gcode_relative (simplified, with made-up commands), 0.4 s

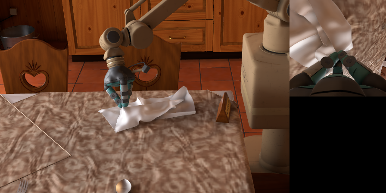R 629 434 824, -19 52 -83, 60 73 32, 0, tips 0 -5 117, 9 5 119, -9 5 119. Camera 424 1849 1603, 8 -88 -47, -100 -7 -5

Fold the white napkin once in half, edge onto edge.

G91 G1 X17.8 Y-2.2 Z-1.0 A-2.5 B-6.2 C8.8 S19.3
